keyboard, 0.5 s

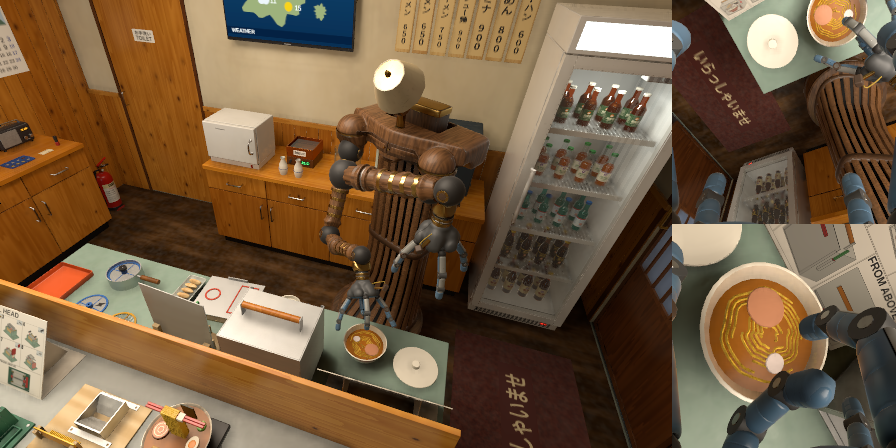R 156 1189 917, 7 66 -74, -100 0 -9, 195, tips 0 -116 178, 32 0 179, 0 110 179, 26 0 114. L 320 777 825, 0 100 1, -100 0 -5, 195, tips 0 110 179, 110 0 179, 0 -110 179, -110 0 179. Base. Camera 1319, 2 60 80, 100 -3 0

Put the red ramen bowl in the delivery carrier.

R> f6 s4
